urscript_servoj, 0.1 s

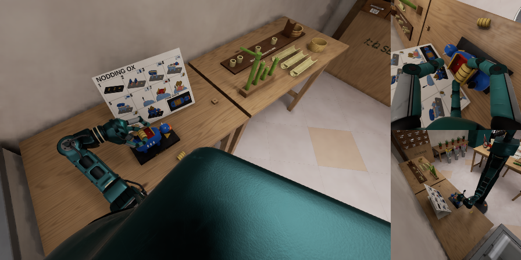R joints 13 27 82 -90 -104 -109, 417 -291 154, -32 -63 -70, 31 63 -71, 55, tips 0 -36 153, 31 18 153, -31 18 153. Torso joints 667. Base. Head -64 58. Camera 60 -62 747, 23 -47 -85, -90 -44 0
servoj([0.2273, 0.4715, 1.4358, -1.5693, -1.8206, -1.9041])
rq_move(160)
set_thumb([0.000, -0.036, 0.153])
set_index([0.031, 0.018, 0.153])
set_middle([-0.031, 0.018, 0.153])
set_torso([0.667])
set_base([0.000, 0.000, 0.0000])
set_head([-1.1133, 1.0132])

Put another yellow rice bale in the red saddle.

servoj([0.2274, 0.4723, 1.4381, -1.5700, -1.8205, -1.9075])
rq_move(157)
set_thumb([0.000, -0.036, 0.152])
set_index([0.032, 0.018, 0.153])
set_middle([-0.032, 0.019, 0.153])
set_base([0.000, 0.000, -0.0001])
